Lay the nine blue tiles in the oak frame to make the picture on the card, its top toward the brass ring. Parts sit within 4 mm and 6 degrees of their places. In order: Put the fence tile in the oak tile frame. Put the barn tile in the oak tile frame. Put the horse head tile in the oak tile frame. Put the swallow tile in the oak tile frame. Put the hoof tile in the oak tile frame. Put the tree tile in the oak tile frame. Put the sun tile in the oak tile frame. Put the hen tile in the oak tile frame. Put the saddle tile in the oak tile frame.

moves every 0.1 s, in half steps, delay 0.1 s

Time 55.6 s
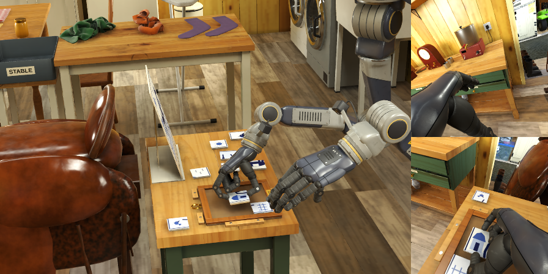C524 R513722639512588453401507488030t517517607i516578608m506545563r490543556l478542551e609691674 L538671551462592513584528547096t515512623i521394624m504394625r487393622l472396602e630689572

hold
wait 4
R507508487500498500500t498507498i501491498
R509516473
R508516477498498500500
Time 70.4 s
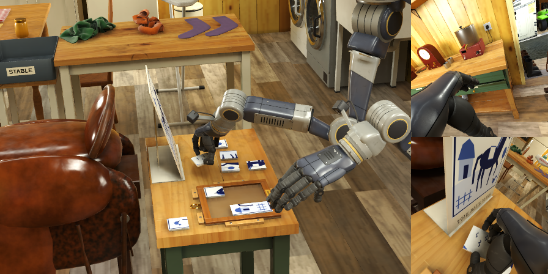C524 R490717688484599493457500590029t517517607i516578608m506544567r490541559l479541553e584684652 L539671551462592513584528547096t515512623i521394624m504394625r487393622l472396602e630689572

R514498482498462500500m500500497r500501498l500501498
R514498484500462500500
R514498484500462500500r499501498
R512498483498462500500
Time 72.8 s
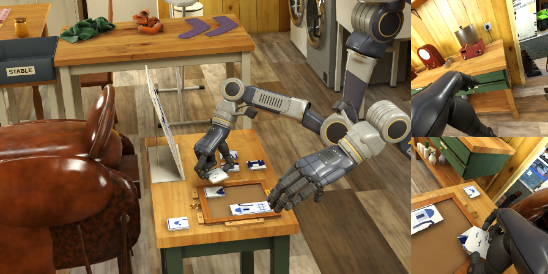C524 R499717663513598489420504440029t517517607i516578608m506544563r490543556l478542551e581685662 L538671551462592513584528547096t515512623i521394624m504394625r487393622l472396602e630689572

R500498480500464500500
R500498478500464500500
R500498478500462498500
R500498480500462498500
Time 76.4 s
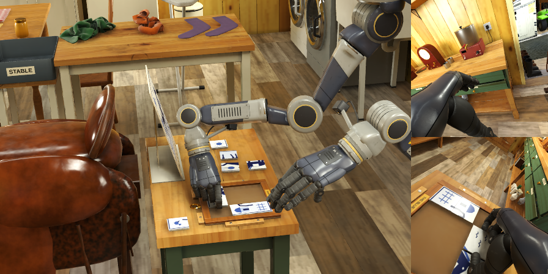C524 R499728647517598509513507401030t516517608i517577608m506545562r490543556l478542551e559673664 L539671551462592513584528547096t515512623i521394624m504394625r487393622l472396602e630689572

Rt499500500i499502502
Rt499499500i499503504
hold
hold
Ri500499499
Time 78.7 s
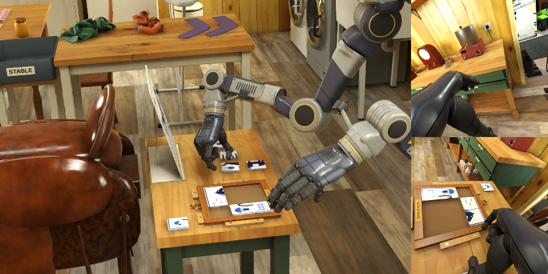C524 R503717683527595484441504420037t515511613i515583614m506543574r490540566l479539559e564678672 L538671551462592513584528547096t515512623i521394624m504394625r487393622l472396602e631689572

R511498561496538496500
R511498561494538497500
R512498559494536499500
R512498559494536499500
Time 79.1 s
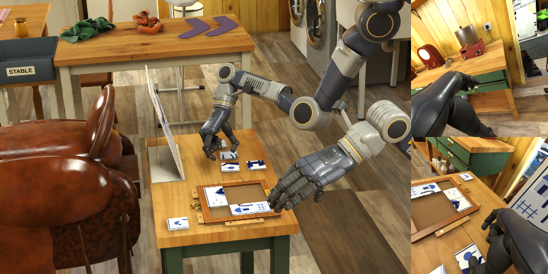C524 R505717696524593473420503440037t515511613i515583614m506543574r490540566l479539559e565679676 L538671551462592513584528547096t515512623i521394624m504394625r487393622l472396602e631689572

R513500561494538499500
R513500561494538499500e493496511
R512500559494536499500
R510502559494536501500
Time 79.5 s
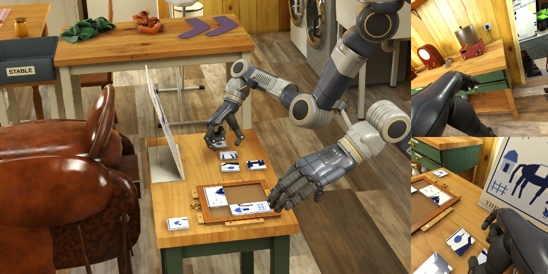C524 R507717710515591462406501466037t515511613i515583614m506543574r490540566l479539559e565679679 L538671551462592513584528547096t515512623i521394624m504394625r487393622l472396602e631689572

R512506557494536501500
R511506547496530500500
R508506533498520500500
R506504515498510500500
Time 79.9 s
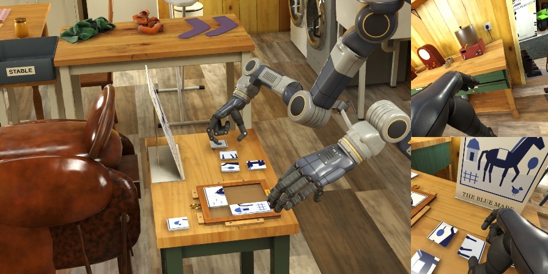C524 R509718722504589455400500491037t515511613i515583614m506543574r490540566l479539559e565678682 L538671551462592513584528547096t515512623i521394624m504394625r487393622l472396602e630689572

R502500504
hold
hold
R502518480502500500500
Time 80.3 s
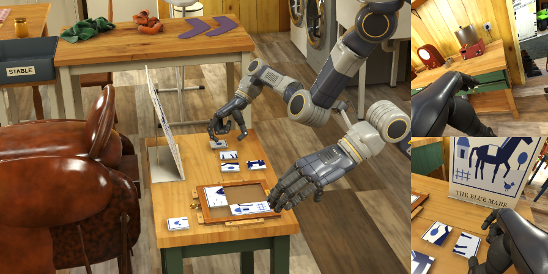C524 R509719724502589454400500496037t515511613i515583614m506543574r490540566l479539559e565678682 L538671551462592513584528547096t515512623i521394624m504394625r487393622l472396602e630689572

R502538464
R503538468
R502528482
R501518492
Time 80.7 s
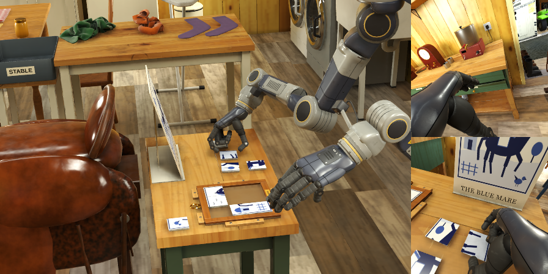C524 R509726718502589455400500496037t515511613i515583614m506543574r490540566l479539559e568681678 L538671551462592513584528547096t515512623i521394624m504394625r487393622l472396602e630689572

R502512498t500504495i501496494
R504508498t500505494
R504506498i501496495
R502504496t501503497i501496498
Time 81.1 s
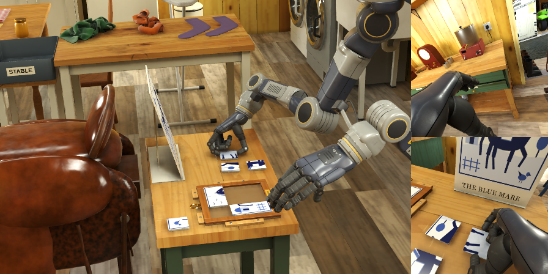C524 R509729717502589455400500496031t515515608i516579609m506543574r490540566l479539559e569681678 L538671551462592513584528547096t515512623i521394624m504394625r487393622l472396602e630689572

R502504496t501504498i501496499
Rt500501500i500499500
Rt500503500i500497500m500500499r500500498l500501499
Rm500500497r500500497l501501498
Rt500505499i501495499l501500497
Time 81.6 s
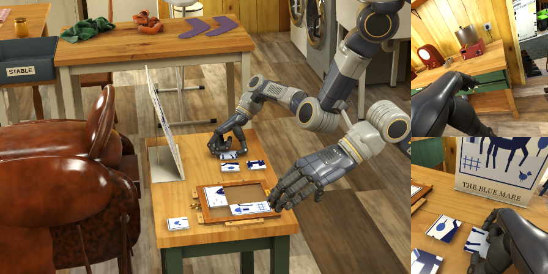C524 R509730717502589455400500496029t516516607i516578608m506543574r490540566l479539559e570682678 L539671551462592513584528547096t515512623i521394624m504394625r487393622l472396602e630689572

R502498498m500500497r500500497l501500497
R504486498m500500497
R503468494500504500500
R509446475500516500500t500506498i500494498m500500497r500501498l500501498
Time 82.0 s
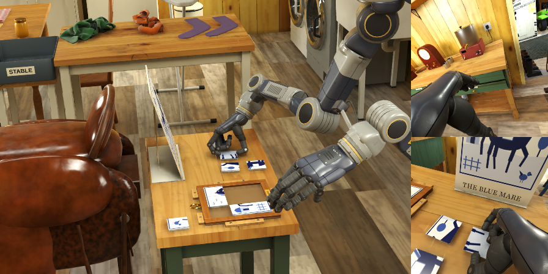C524 R509729717502589455400500496029t516517607i516578608m506543570r490540562l479539556e570682677 L538671551462592513584528547096t515512623i521394624m504394625r487393622l472396602e630689572

R519436452500530500500
R524454441500536498500t500507498i501492498m500500497r500501497l500501498e586530440
R522480441500536498500e615530464
R520494446500536498500m500501497r500501497l500501498e652528508
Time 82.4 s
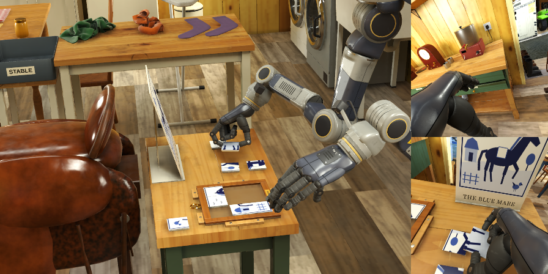C524 R512718708494589456401501515028t517518607i516578608m507543567r490541560l479540554e582687667 L538671551462592513584528547096t515512623i521394624m504394625r487393622l472396602e630689572

R521496448498536498500e673516560
R519496448498536500500e660494589
R518498444498536500500m500501499r500501499l500501499
R522500439496538500500
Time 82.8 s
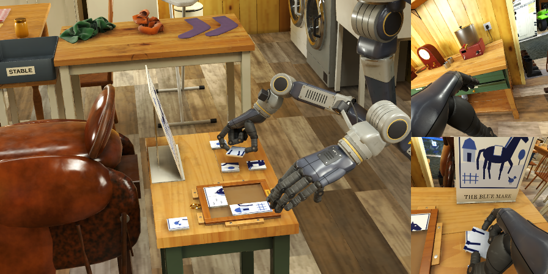C524 R515717697484590460409502541029t517518607i516578608m507544564r490542557l478541552e617689677 L539671551462592513584528547096t515512623i521394624m504394625r487393622l472396602e630689572

R519500438496538500500
R520500440496538498500
R520498440496538498500
R520498442498538498500
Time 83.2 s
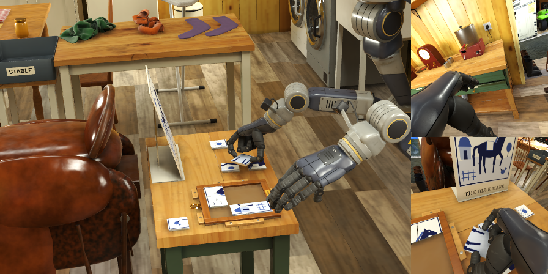C524 R519717683473589464424504565029t517518607i516578608m506545563r490542557l478542551e631685686 L538671551462592513584528547096t515512623i521394624m504394625r487393622l472396602e630689572

R518498444498536498500
R518500444498536500500
R518500442498538500500
R518500442498538498500
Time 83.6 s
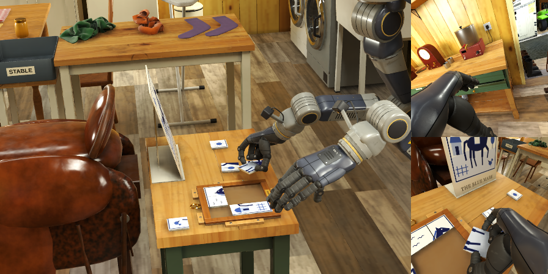C524 R523717670464589471445505584029t517518607i516578608m506545563r490542557l478542551e630685687 L538671551462592513584528547096t515512623i521394624m504394625r487393622l472396602e630689572

R518500442498536498500
R520508442498536498500
R518518444498536498500
R513520456498528498500
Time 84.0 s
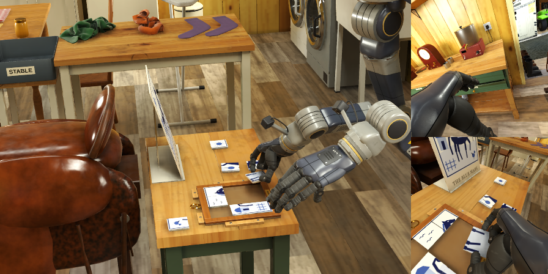C524 R527718658458589481471506596029t517518607i516578608m506545563r490542557l478542551e619688684 L538671551462592513584528547096t515512623i521394624m504394625r487393622l472396602e630689572

R509516471500520498500
R506510485500510498500
hold
hold
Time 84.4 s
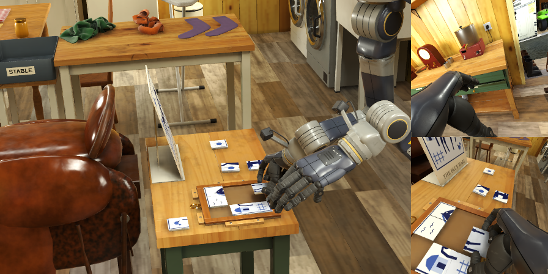C524 R528721651456589488487507599029t517518607i516578608m506545563r490542557l478542551e611690680 L538671551462592513584528547096t515512623i521394624m504394625r487393622l472396602e630689572

hold
hold
hold
R502500502t498506498r499501499
hold
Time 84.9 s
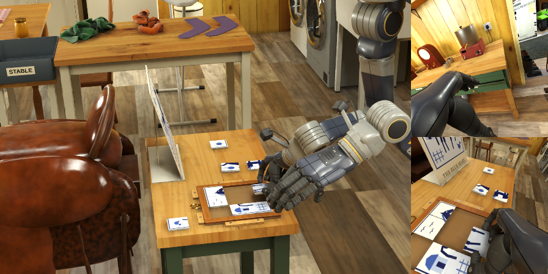C524 R528722651456589488487507599029t517518607i516578608m506545563r490542557l478542551e612690680 L538671551462592513584528547096t515512623i521394624m504394625r487393622l472396602e630689572

hold
R484508502498500500500
R470516501496500500500
R476516501
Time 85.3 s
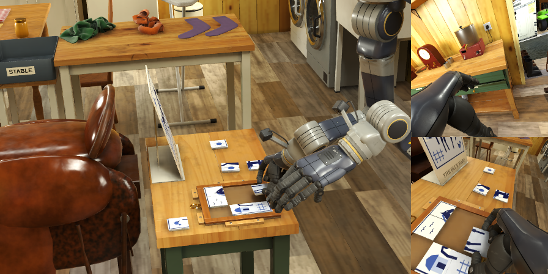C524 R527723651456589487487508599029t515518607i516578608m506545563r489543556l478542551e611690680 L539671551462592513584528547096t515512623i521394624m504394625r487393622l472396602e630689572

R490514501
R498514500
R504514500
R508510497
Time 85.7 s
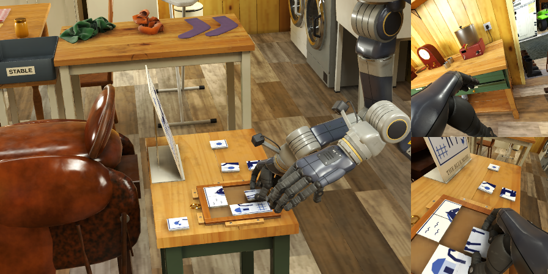C524 R523726651456589486487509599029t515518607i516578608m506545563r489543556l478542551e610690679 L538671551462592513584528547096t515512623i521394624m504394625r487393622l472396602e630689572

R509504493
hold
Rt500504499i500493498
R504500500t500501500i500498500
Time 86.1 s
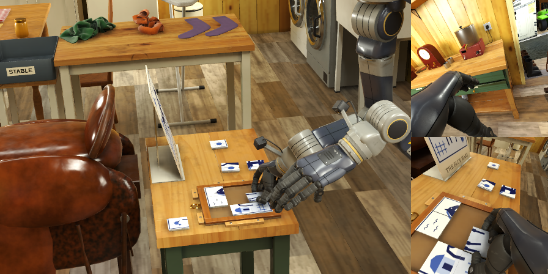C524 R524728650456589486487509599029t515518607i516579608m506545563r489543556l478542551e610690679 L538671551462592513584528547096t515512623i521394624m504394625r487393622l472396602e630689572

Rt500499500i500501501
Rt500498501i500503504
Rt499498501
hold
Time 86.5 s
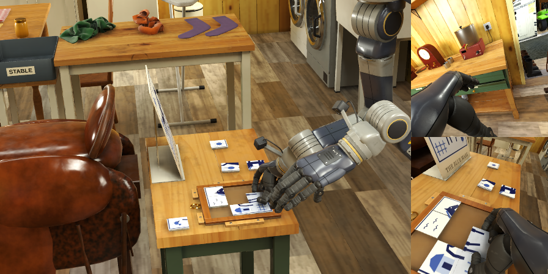C524 R525728650456589486487509599031t515517607i516580609m506545563r489543556l478542551e610690679 L538671551462592513584528547096t515512623i521394624m504394625r487393622l472396602e630689572

hold
Ri500498498
hold
Rt500499500
hold
R502498500
R502484500
R501468506t499497503i500503504
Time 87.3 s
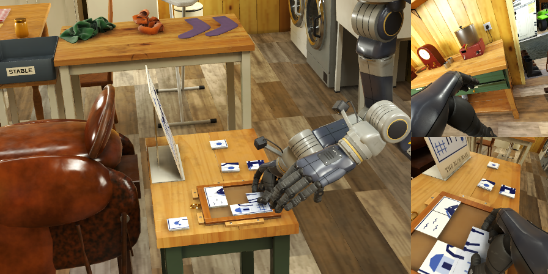C524 R525727650456589486487509599032t515515608i516580610m506545563r489543556l478542551e610690679 L538671551462592513584528547096t515512623i521394624m504394625r487393622l472396602e630689572

R492458539502502498500t499496505i499503504m500499504r500499502l500499501
R486456576506506495500t500496504m500498507r500500504l501498505
R482466594506506495500m500498508r500499504l500498503
R481482601505506493500t501500501m500500506r500498506l501498505
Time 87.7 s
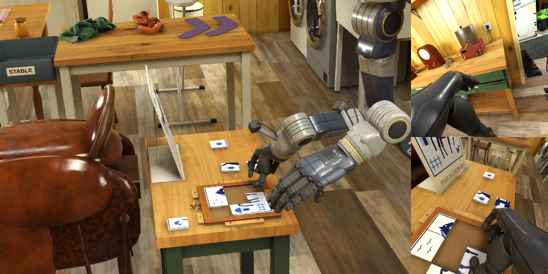C524 R522718661458590489490507599037t514511612i515583614m506543568r490542559l478541554e611690679 L538671551462592513584528547096t515512623i521394624m504394625r487393622l472396602e630689572

R481492603507508493500m500500504l500500503
R481498601508508495500r500500503
R481504601506506495500m500500502r500500502l500500502
R482508596505506493500r500500502
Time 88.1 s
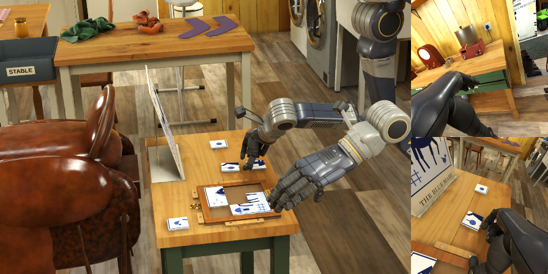C524 R518717684463593495495503600036t515511613i515583614m506543573r490541564l478540557e612690677 L538671551462592513584528547096t515512623i521394624m504394625r487393622l472396602e630689572

R488508574506506495500
R493506547504504498500l501500501
R497502525r500500501
hold
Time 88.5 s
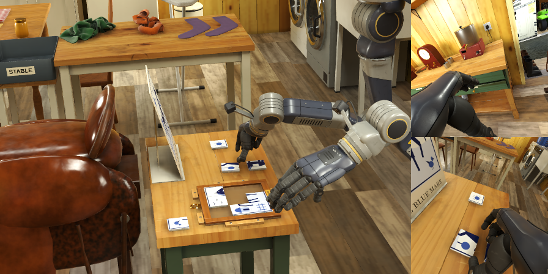C524 R515719698466594499498500600037t515511613i515583614m506543574r490541565l478539559e610690675 L538671551462592513584528547096t515512623i521394624m504394625r487393622l472396602e630689572

hold
hold
hold
R484522498
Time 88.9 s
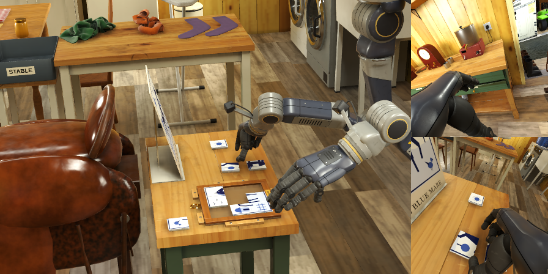C524 R515719699466594499498500600037t515511613i515583614m506543574r490541566l479540559e610690675 L538671551462592513584528547096t515512623i521394624m504394625r487393622l472396602e630689572

R468542497500502500500
R470538499
R482528500
R494518501
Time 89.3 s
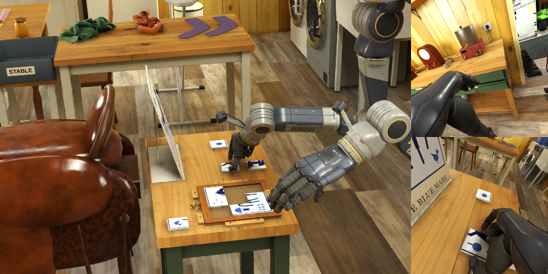C524 R509727698466594500499500600037t515511613i515583614m506543574r490541566l479540559e605690674 L538671551462592513584528547096t515512623i521394624m504394625r487393622l472396602e630689572

R500510500t501503495i501496494
R502506500t501505494i501495494
R500506500i501495495
R500506500t500504497i500496499
